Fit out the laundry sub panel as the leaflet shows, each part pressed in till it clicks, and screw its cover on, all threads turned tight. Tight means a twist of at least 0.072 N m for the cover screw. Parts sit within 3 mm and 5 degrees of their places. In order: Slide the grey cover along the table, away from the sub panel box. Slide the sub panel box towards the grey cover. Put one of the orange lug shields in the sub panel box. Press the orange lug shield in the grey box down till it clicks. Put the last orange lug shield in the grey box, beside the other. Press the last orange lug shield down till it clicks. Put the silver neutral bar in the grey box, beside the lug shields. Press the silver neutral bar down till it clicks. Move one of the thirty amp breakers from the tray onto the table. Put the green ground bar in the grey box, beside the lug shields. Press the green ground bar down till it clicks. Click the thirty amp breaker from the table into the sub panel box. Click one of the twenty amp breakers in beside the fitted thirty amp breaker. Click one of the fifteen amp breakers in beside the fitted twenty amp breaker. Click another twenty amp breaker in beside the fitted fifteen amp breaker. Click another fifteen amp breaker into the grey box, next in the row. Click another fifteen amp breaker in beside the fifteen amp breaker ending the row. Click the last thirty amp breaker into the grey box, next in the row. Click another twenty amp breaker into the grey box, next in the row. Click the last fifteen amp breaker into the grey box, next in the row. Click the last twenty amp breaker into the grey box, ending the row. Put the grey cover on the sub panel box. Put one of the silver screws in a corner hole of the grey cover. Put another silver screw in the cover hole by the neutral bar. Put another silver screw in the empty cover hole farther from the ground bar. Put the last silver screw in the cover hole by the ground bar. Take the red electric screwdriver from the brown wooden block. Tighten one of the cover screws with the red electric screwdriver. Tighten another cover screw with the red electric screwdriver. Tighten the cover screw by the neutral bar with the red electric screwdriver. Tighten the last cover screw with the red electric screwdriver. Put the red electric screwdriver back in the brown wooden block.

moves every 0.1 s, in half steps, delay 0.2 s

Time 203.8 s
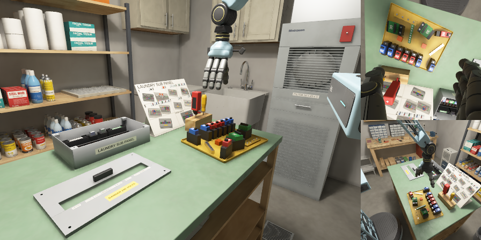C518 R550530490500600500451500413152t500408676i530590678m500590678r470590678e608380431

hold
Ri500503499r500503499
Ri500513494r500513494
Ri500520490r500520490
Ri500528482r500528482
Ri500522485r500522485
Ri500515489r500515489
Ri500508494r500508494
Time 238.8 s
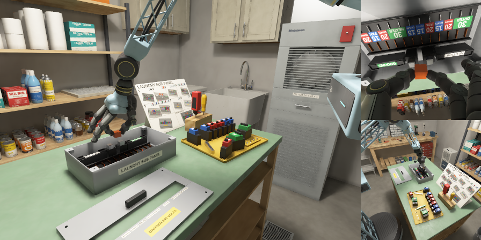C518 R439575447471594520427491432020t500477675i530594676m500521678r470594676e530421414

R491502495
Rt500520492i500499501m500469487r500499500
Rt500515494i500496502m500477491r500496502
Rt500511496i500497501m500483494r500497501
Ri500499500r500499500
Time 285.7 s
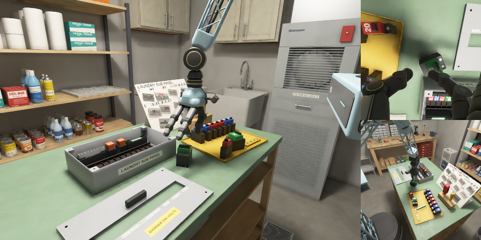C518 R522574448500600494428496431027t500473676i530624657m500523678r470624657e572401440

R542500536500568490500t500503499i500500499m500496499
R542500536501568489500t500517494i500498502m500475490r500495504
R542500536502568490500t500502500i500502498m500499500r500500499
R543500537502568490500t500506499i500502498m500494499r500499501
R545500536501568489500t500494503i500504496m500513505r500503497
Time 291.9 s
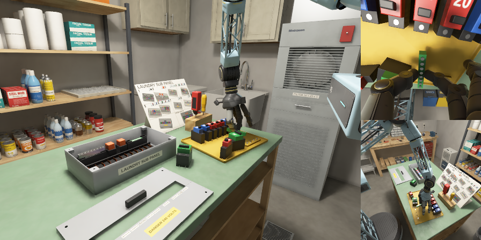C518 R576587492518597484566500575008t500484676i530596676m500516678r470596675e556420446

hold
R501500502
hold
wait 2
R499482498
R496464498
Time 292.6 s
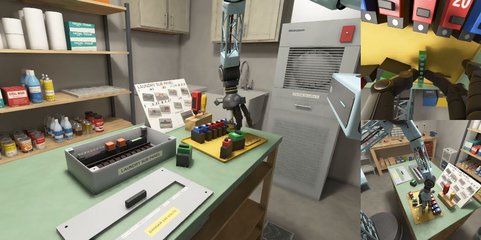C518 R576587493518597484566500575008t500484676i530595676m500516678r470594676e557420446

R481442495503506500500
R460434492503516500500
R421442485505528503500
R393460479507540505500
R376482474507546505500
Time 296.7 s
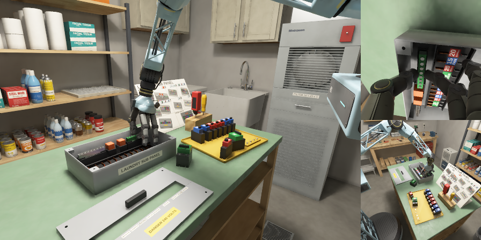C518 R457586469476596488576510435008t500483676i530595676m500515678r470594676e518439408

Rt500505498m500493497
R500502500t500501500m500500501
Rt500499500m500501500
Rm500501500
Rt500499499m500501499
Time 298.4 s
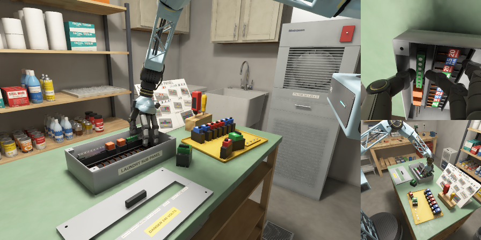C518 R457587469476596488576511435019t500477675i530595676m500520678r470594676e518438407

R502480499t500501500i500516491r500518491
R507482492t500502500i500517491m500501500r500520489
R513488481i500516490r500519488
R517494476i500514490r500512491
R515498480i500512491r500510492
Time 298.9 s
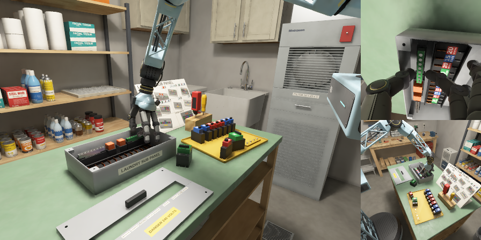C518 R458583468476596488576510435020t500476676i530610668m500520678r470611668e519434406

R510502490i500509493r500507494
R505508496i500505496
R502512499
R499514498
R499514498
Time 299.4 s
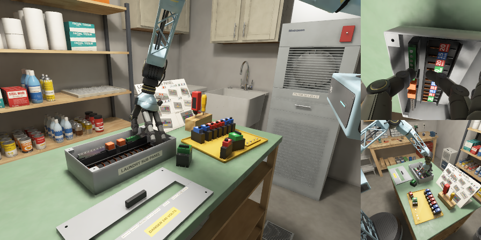C518 R461583464476596488576510435020t500477676i530624658m500520678r470624658e520433405

R499518498
R500520497
R500520497t500498501
Rt500498502
Rt500498502
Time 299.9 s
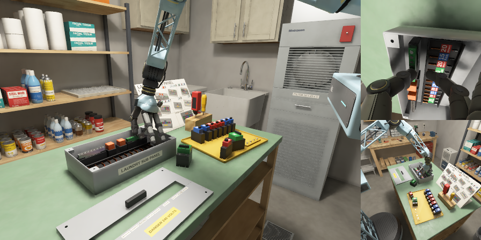C518 R460584464475596489575512435018t500479675i530625657m500520678r470624657e520433405

Rt500497502
hold
R500522497t500497503
R500524497t500496503
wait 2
R502506496t500495503
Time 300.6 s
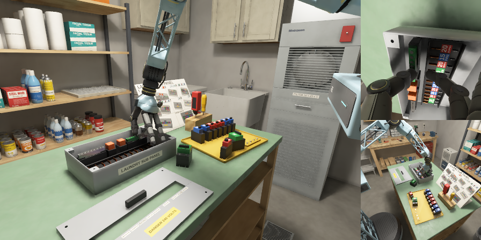C518 R460584464474596489575513435018t500479675i530625657m500521678r470624657e520433406

R503488497t500492503m500502500e496498485
R502472499t500489502m500506500e499488480
R504458499500496497500t500489500m500509500e505476483
R516456492506484498500t500491498m500511500
R530462486512468498500t500492498m500511500
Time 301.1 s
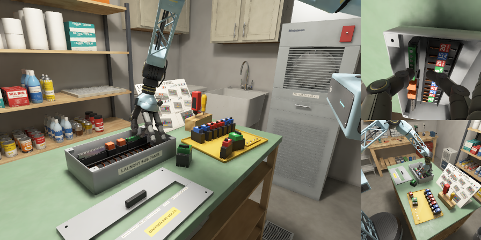C518 R460581464476596488576511435029t500471678i530625657m500524678r470624657e520430403

R546478478519450498500
R557490472522438495500
R563500470522430495500
R562500468521428494500
R564500471519430492500
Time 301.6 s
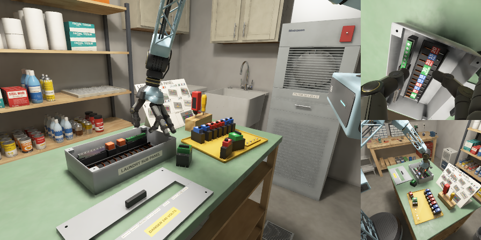C518 R471574459481598494594516470050t500462676i530625657m500536678r470624657e526419399

R564500468520430489500
R564500468518430490500
R562500468517432489500
R564500471516432487500
R562500468514432486500
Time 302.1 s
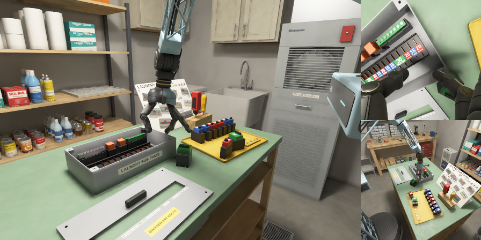C518 R488574451490599502591508540051t500462676i530625657m500536678r470624657e532409397

R562500468513432484500
R562498468513432484500
R562500468512434483500
R559500471509436482500
R549504475507446484500
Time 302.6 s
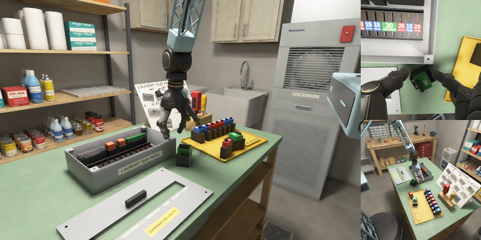C518 R504574443498599511552492585051t500461676i530625657m500536678r470624657e536403392

R539508481506458488500
R524514488504474492500
R512516496501488494500
R504512499
hold
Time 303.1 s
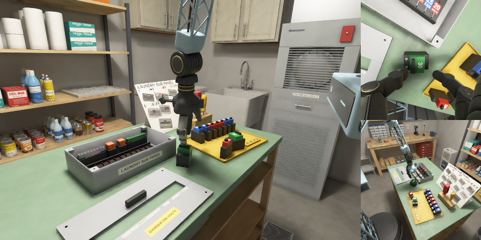C518 R513576439503599515521484597051t500461676i530625657m500536678r470624657e535402389

hold
R500500500
hold
hold
R499512498
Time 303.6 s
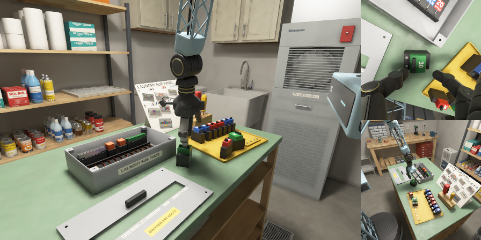C518 R513577439504599515521484597051t500461676i530625657m500536678r470624657e535403389

R497524497
R497540497
R497544497
R500536497
R499520498
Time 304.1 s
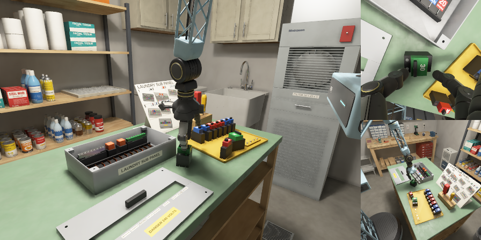C518 R513583438504599515521484597051t500461676i530625657m500536678r470624657e531408391

hold
hold
R501500502
Rt500501500m500499500
Rt500505500m500495500
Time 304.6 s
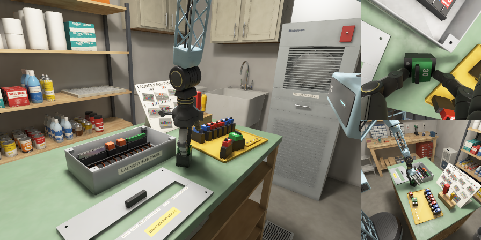C518 R512587438504599515521485597051t500462676i530625657m500536678r470624657e530410392

Rt500508500m500492500
Rt500501500m500499500
Rt500508498i500498502m500488497r500497502
Rt500521493i500495504m500469488r500494505
Rt500533487i500492507m500453477r500493506
Rt500535486i500492507m500452476r500492506
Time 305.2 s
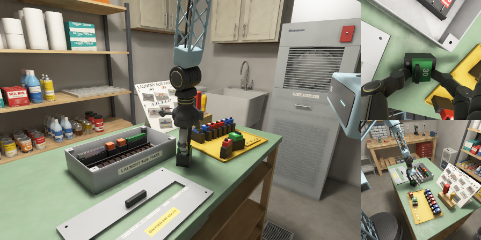C518 R512587438504599515521485597042t500465676i530623659m500530677r470622659e530410392

R500496500t500536485i500492506m500453477r500492506
R500484500t500537485i500492506m500454478r500492506
R500470500i500492505r500492505
R500462500i500492505r500492505
R500464500r500492505
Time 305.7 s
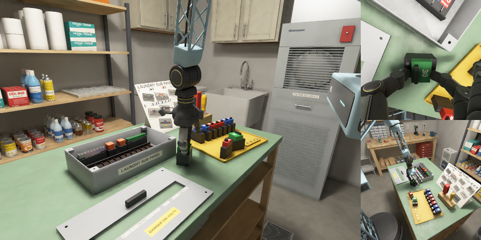C518 R512584438504599515521485597040t500465676i530611668m500528676r470610668e531408391

R500476500i500493504r500492505
Ri500494503r500492504
hold
Ri500495502m500455479
R500498500i500495502r500496501
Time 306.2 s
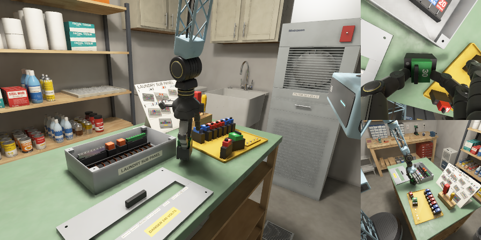C518 R512579438504599515521485597040t500465676i530600674m500528676r470598675e533404389

R500488500
R500474500i500496502
R493452498500498500500
R482432494500494500500
R456426487499484498500
R424434477497470500500
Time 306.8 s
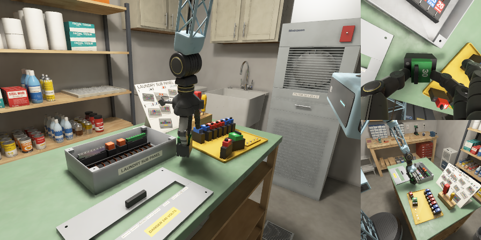C518 R511571438503599515519485597040t500465676i530594677m500528676r470594676e538399385

R395454469496460498500
R380478463496454498500
R376494462497452497500
R377500463496452498500
R377498463496454498500
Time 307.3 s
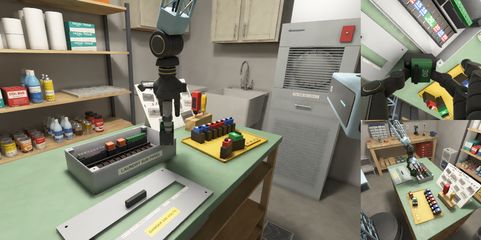C518 R486561430501599513486487598040t500465676i530594677m500528676r470594676e537398379

R379498465497454500500
R376498462497452503500
R376500462497452503500
R379506465497454503500
R381518465498454501500
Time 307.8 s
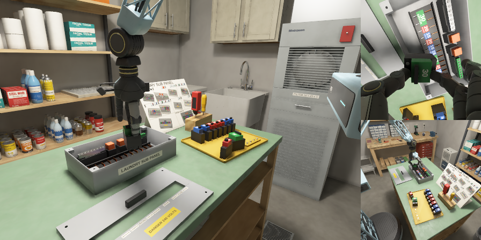C518 R455561421497599510447490584040t500465676i530594677m500528676r470594676e529408380

R401536470498462501500
R431552479500474503500
R464554491500488503500
R487542497500496503500
R498524501
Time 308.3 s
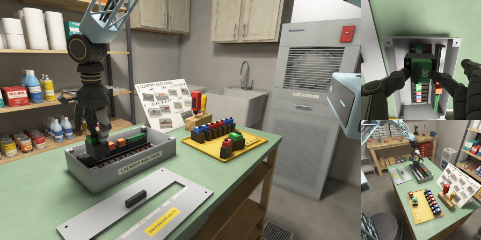C518 R433571414495600508425491566040t500465676i530594677m500528676r470594676e518424383

R503510500500500503500
hold
hold
hold
R501510502498500501500
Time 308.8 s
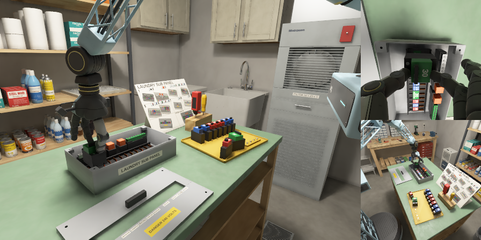C518 R432574414494600508425491566040t500465676i530594677m500528676r470594676e517426383

R501520502
R501526502t500537484m500455480
R498524501
R500520500
R503518500
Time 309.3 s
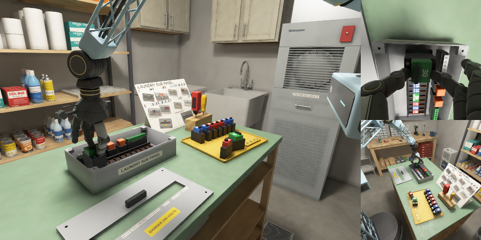C518 R432578414494600507425491566040t500465676i530594677m500528676r470594676e516429384

R500512500
R502512499
R500514500
R500516500
R500518500
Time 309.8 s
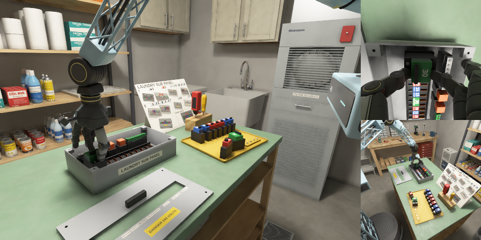C518 R432583414494600507425491566040t500465676i530594677m500528676r470594676e515432385

R498524501
Rm500456481
R500522500t500536486m500454478
hold
hold
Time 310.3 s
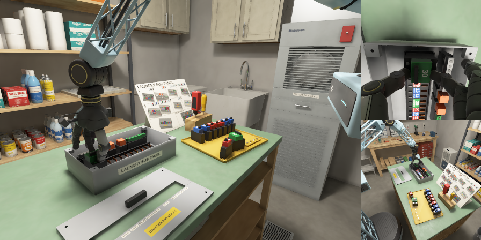C518 R432583415494600506425492566040t500465676i530594677m500528675r470594676e514433386

R502516499t500519495m500475492
R502508499t500501500m500499501
R502504499t500499500m500500501
R502500499m500501501
R502498499t500499500
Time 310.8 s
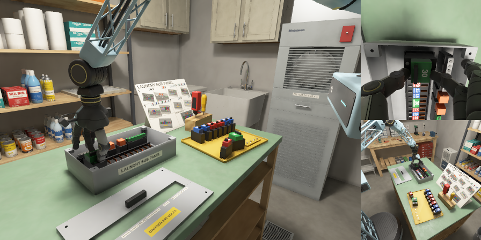C518 R432583415494600506425491566041t500464676i530594677m500529676r470594676e514433385

R502496499t500498500i500502499m500501500r500502499
R502490499t500497500i500504498m500503500r500504498
R502482499t500499500m500501499
R510474502500502500500m500501499
R522472508500508500500i500511494m500502500r500511495
